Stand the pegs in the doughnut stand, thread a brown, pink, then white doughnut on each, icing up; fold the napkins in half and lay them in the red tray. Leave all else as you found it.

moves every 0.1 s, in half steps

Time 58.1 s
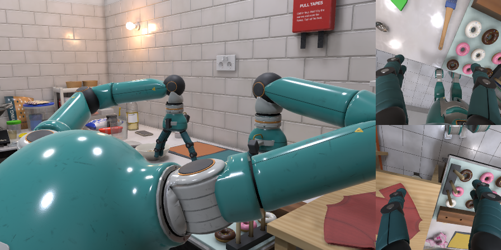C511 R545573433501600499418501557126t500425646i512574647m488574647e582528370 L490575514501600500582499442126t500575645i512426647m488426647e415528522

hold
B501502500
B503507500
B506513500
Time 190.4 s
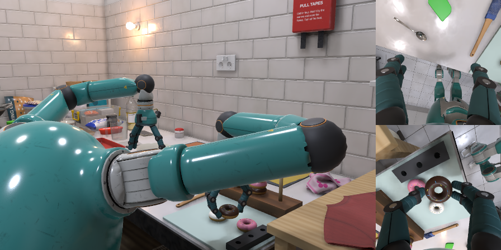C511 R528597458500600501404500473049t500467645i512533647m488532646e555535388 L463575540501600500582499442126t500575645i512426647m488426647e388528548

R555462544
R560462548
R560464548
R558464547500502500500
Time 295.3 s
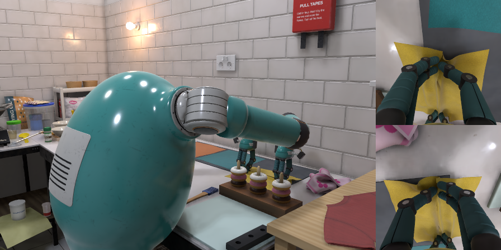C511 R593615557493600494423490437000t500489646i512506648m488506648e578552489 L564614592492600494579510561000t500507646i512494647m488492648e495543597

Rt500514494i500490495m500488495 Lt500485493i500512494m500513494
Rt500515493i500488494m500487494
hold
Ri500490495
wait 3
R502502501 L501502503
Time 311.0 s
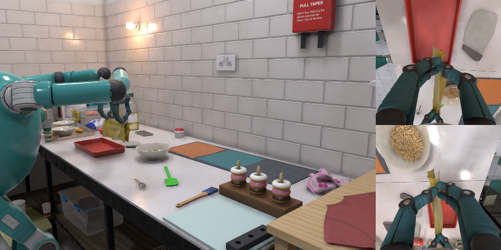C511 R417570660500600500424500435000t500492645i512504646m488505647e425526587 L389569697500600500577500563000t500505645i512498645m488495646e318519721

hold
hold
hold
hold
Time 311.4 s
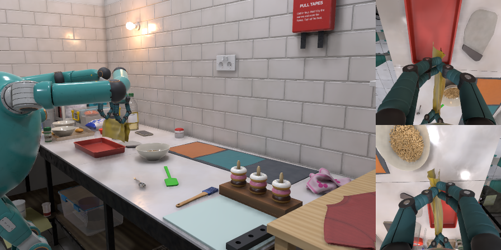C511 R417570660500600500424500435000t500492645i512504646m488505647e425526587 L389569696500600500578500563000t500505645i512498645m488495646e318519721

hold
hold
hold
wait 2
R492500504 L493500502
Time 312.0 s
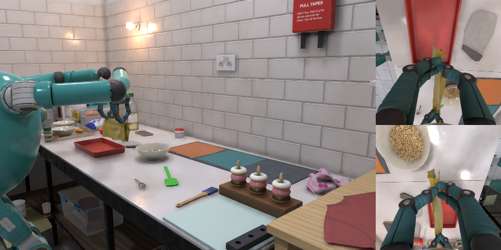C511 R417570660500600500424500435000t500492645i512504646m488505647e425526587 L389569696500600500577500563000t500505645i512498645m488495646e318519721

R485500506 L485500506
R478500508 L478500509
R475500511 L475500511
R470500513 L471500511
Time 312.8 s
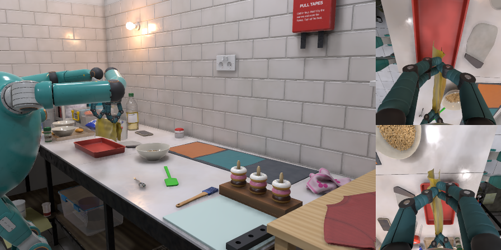C511 R405570665500600500424500435000t500492645i512504646m488505647e422526594 L377569701500600500577500564000t500505645i512498645m488495646e306519727

R461500516 L459500516
R461500516 L459500516
R458500518 L458500518499498502500
R459500516 L460500518
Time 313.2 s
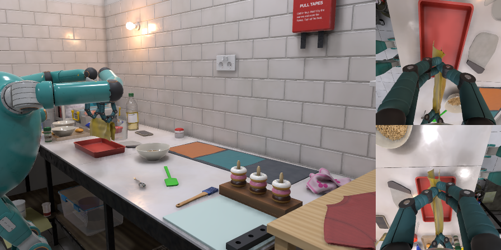C511 R398570668500600500424500435000t500492645i512504646m488505647e420526599 L369569704500600500577500564000t500505645i512498645m488495646e297518730

R461500516 L461500516
R461500516 L459500514
R461500516 L459500516
R461500516500498500500 L461500516
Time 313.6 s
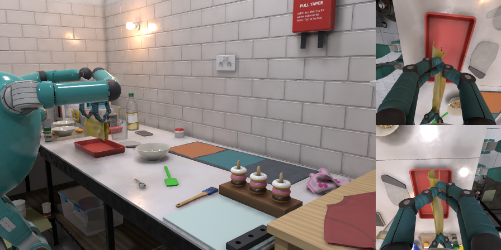C511 R388570672500600500424500435000t500492645i512504646m488505647e416526605 L359569708500600500576500565000t500505645i512498645m488495646e288518732

R461502516 L461500516
R463504515 L463502515500498500500
R466508512 L466508512
R473516510 L474518508
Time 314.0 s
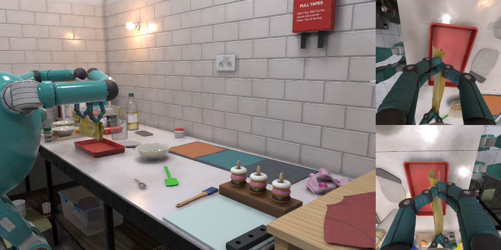C511 R380571676500600500424500435000t500492645i512504646m488505647e413527610 L351570711500600500576500565000t500505645i512498645m488495646e279517732

R481524506 L481524506
R491530503e497510501 L491530503
R496530499 L496530501
R499526497 L498526499
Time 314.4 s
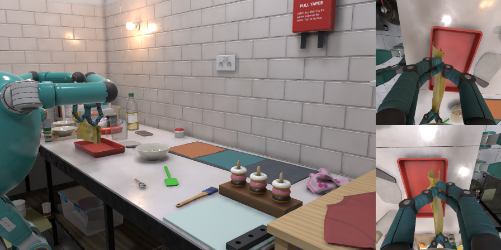C511 R377577676500600500424500435000t500492645i512504646m488505647e412529611 L348576712500600500576500565000t500505645i512498645m488495646e276519733

R499524497 L498524499
R500516500 L498518499
R500512500 L498512499
R500506500 L500506500
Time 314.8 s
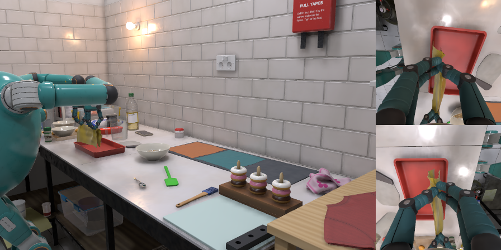C511 R377581676500600500424500435000t500492645i512504646m488505647e412532611 L348580712500600500576500565000t500505645i512498645m488495646e276520733

hold
hold
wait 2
R505504504 L503504503
R509508505 L506508506
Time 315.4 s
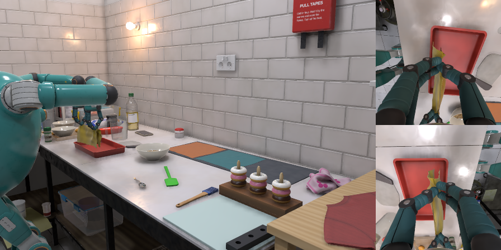C511 R377581676500600500424500435000t500492645i512504646m488505647e412532611 L348580712500600500576500565000t500505645i512498645m488495646e276521733

R510510508 L510510508
R510510508 L510510508
R510512508 L510512508
R510512508 L511512510
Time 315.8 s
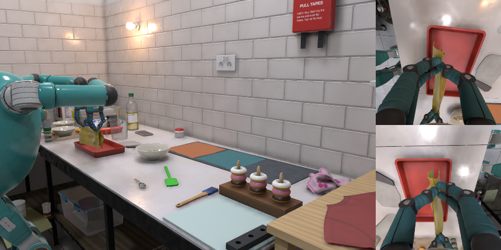C511 R379584678500600500424500435000t500492645i512504646m488505647e411533611 L351583714500600500576500565000t500505645i512498645m488495646e278522733

R511512510 L511512510
R511512510 L511510510
R512512508 L510510508
R512510508 L510512508
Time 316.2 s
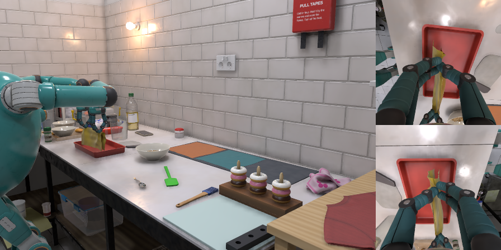C511 R381586680500600500424500435000t500492645i512504646m488505647e411534611 L353585716500600500576500565000t500505645i512498645m488495646e280524733

R508508507 L508510507
R506508506 L506508506
L505504504
hold
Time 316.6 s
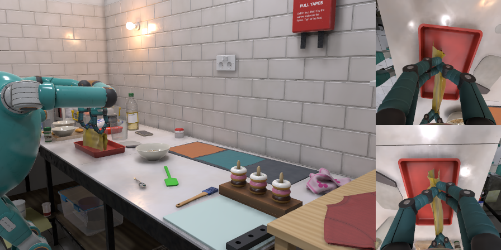C511 R383588681500600500424500435000t500492645i512504646m488505647e410535612 L355587717500600500576500565000t500505645i512498645m488495646e281525733

hold
hold
hold
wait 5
R497500497 L495500496
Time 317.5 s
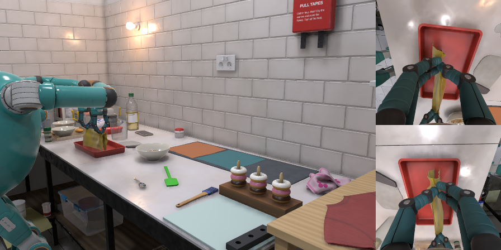C511 R383588681500600500424500435000t500492645i512504646m488505647e410535612 L355587717500600500576500565000t500505645i512498645m488495646e281525733

R492502493 L490502492
R489502490 L488502492
R487500489 L486500491
R487500489 L487500489
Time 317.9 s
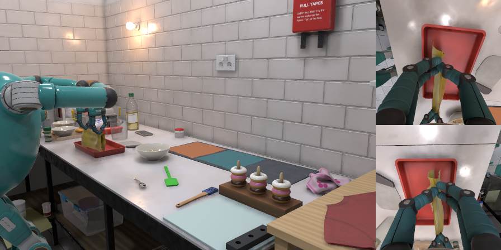C511 R381588679500600500424500435000t500492645i512504646m488505647e411535611 L352587715500600500576500565000t500505645i512498645m488495646e279524733

R487502489 L487502489
R487502489 L487502489
R487502489 L487502489
R490504492 L490504492
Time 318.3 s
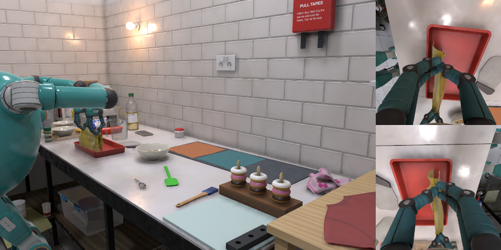C511 R378588677500600500424501435000t500492645i512504646m488505647e411536610 L349588713500600500576500565000t500505645i512498645m488495646e277524733

R494508494 L493508496
R495512496 L495512496
R498514499 L496514499e500498500
R500512500 L500512500
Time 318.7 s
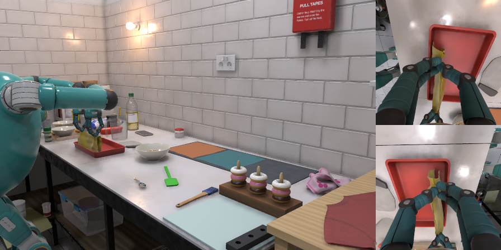C511 R377591676500600500424500435000t500492645i512504646m488505647e411537610 L348590712500600500576500565000t500505645i512498645m488495646e276524733

R500510500 L500508500
L500504500
hold
hold
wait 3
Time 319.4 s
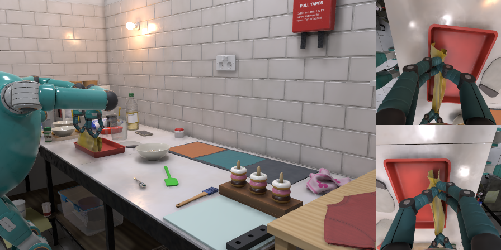C511 R377592676500600500424500435000t500492645i512504646m488505647e411538610 L348591712500600500576500565000t500505645i512498645m488495646e277525733

R500492500 L500494500
R501486498 L500486500
R499478497 L498476499
R499474497 L498472499
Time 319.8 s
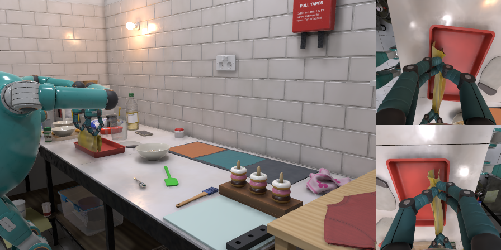C511 R377588676500600500424501435000t500492645i512504646m488505647e412537610 L348587712500600500576500565000t500505645i512498645m488495646e276523733

R498468499 L500468500
R498464499 L499464497
R499462497e501472503 L496462499
R497464497 L497464497
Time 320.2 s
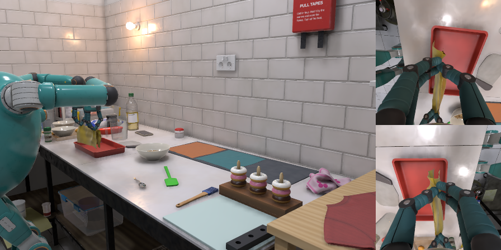C511 R376582676500600500424500435000t500492645i512504646m488505647e412532611 L348581712500600500576500565000t500505645i512498645m488495646e276520733

R494470494 L494470494
R487478489 L487478489
R480486485 L480486485
R475492481 L475492481
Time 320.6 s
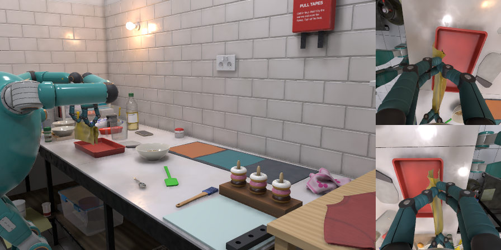C511 R373576673500600500424501435000t500492645i512504646m488505647e412530610 L344575709500600500576500565000t500505645i512498645m488496646e273518733

R472496478 L472498478
R470500475 L472500476
R470500475 L470500477
R470500475497500501500 L470500477
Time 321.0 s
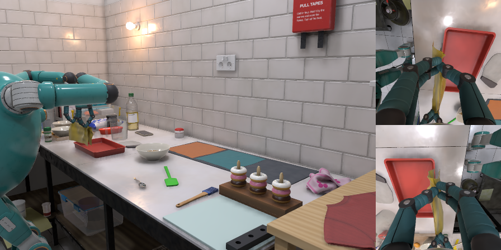C511 R367576668500600501424501435000t500492645i512504646m488505647e412530610 L338575704500600500576500565000t500505645i512498645m488495646e269516732

R472504478 L472504478
R475510481 L475508479
R482518485 L480516485
R486524487 L485522489
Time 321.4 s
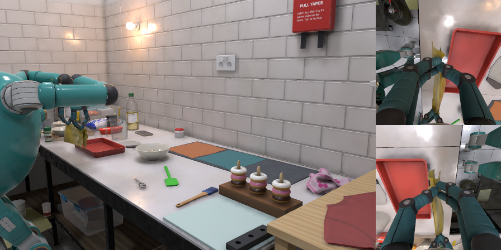C511 R362579664500600500424500435000t500492645i512504646m488505647e412532610 L333578700500600500576500565000t500505645i512498645m488495646e265516732

R489530490 L490530492
R494532494 L492534493
R495532496 L493534496
R495528496 L495528496e497506501
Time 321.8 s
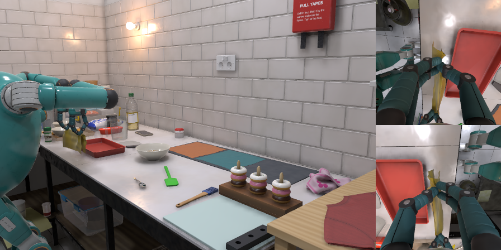C511 R360586663500600499424500435000t500492645i512504646m488505647e412536610 L331585699500600500576500565000t500505645i512498645m488495646e265519732

R496522499 L497522497e502504501
R499518497 L499516497e502504501
R499512497 L498510499e500504500
R500502500 Le498498499
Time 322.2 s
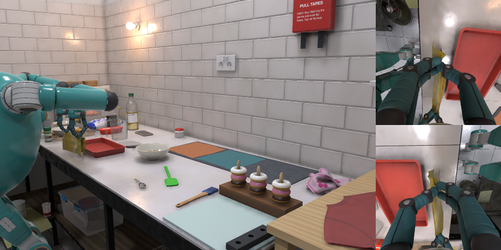C511 R360589663500600500424500435000t500492645i512504646m488505647e412538610 L331588698500600500576500565000t500505645i512498645m488496646e265519732

hold
L500500500
hold
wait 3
R505502504 L505502504
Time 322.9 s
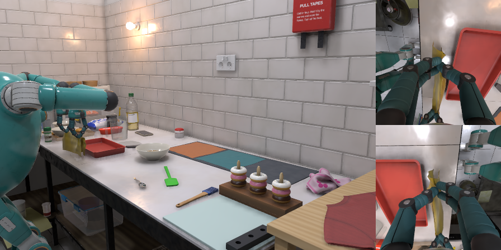C511 R360589663500600500424500435000t500492645i512504646m488505647e412538610 L331588698500600500576500565000t500505645i512498645m488496646e265519732

R508502507 L508504507
R514504509 L511504510
R517506512 L514506513
R521508513 L520508517
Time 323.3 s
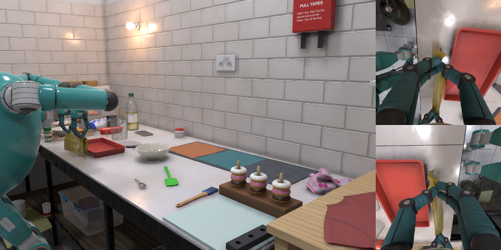C511 R362589664500600500424500435000t500492645i512504646m488505647e412538609 L333588700500600500576500565000t500505645i512498645m488496646e266520732

R522508516 L521508520
R523508518 L521508520
R523508518 L521508520
R522510516 L521510520
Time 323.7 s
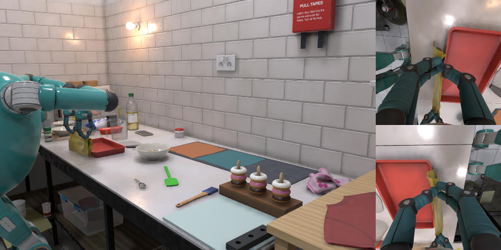C511 R367591668500600499424499435000t500492645i512504646m488505647e412539609 L338590704500600500576500565000t500505645i512498645m488496646e269522733

R522510516 L521510518
R524510517 L521510518
R522512516 L521512518
R522514516 L520514517
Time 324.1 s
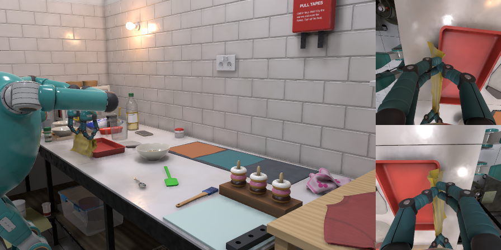C511 R372594672500600499424499435000t500492645i512504646m488505647e412540609 L343593708500600500576500565000t500505645i512498645m488495646e273525733

R521514518 L520514517
R520514517 L520514517
R520516515 L520516517
R520516515 L520516517
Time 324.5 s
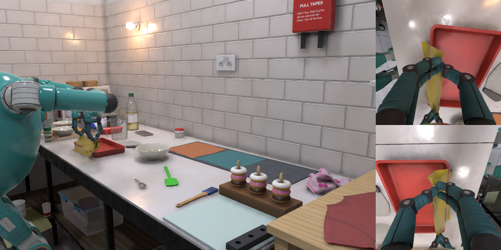C511 R376596675500600499424499435000t500492645i512504646m488505647e411541610 L347596711500600500576500565000t500505645i512498645m488495646e276527733

R520516515503502499500 L520516517
R520516515 L520516517
R520516515 L520516515
R520516515500500500500 L520516517
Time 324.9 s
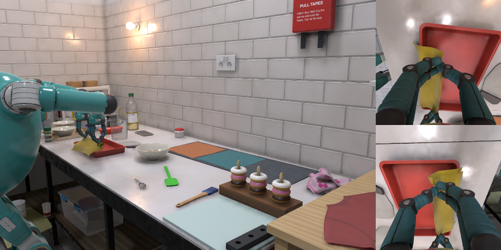C511 R381600679500600500424500435000t500492645i512504646m488505647e411542610 L352599715500600500576500565000t500505645i512498645m488495646e279530733

R522516516 L520516517
R522516516 L520516517
R520514515 L520514515
R520514517 L520514517e518502498
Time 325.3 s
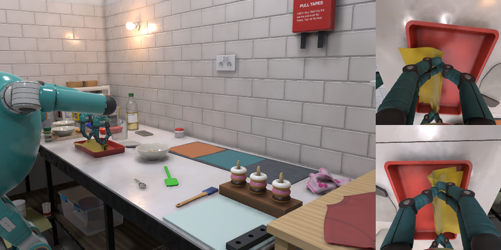C511 R385604682500600500424500435000t500492645i512504646m488505647e409543611 L356603719500600500576500565000t500505645i512498645m488495646e283532733

R521514518 L520514517
R522514516 L521514518
R520514515 L521514518
R522512516 L520512517
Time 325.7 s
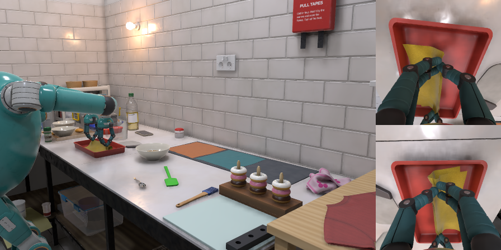C511 R390607686500600500424500435000t500492645i512504646m488505647e407544613 L361606722500600500576500565000t500505645i512498645m488495646e287534732

R520512515 L518510517
R516512514 L516510514
R515510511 L515510511
R512506508 L511508510
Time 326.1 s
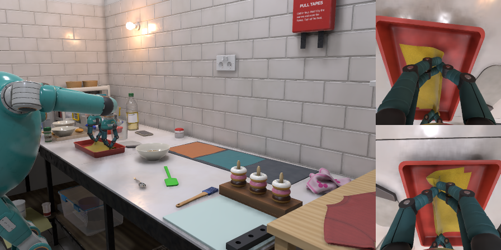C511 R393609689500600500424500435000t500492645i512504646m488505647e405545615 L364608725500600500576500565000t500505645i512498645m488495646e291535731

R508504507 L508504507
R505502504
hold
hold
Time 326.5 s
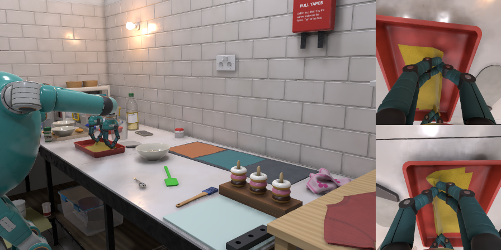C511 R395610690500600500424500435000t500492645i512504646m488505647e404545616 L365609726500600500576500565000t500505645i512498645m488495646e292536731

R502502501501500498500 L501502503501500498500
R504502501 L501504503
R503504503503500497500 L501504503503500497500
R505504504504500495500 L503504503
